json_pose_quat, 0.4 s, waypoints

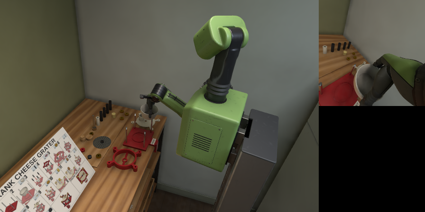R 436 -357 1091, 8 -1 -100, 52 -85 5, 96, tips 15 -12 122, 21 104 125, 4 100 126, -12 96 122. Base. Camera -23 623 1849, 31 -77 -56, -90 -43 9
{"arm": {"position": [0.436, -0.357, 1.091], "rotation": [0.017, 0.961, 0.273, 0.039], "gripper": 0.096, "thumb": [0.015, -0.012, 0.122], "index": [0.021, 0.104, 0.125], "middle": [0.004, 0.100, 0.126], "ring": [-0.012, 0.096, 0.122]}, "base": [0.000, 0.000, 0.000]}

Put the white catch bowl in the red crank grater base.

{"arm": {"position": [0.430, -0.347, 1.046], "rotation": [0.020, 0.926, 0.377, -0.011], "gripper": 0.084, "thumb": [0.013, -0.003, 0.124], "index": [0.019, 0.093, 0.128], "middle": [0.005, 0.090, 0.126], "ring": [-0.012, 0.094, 0.122]}}
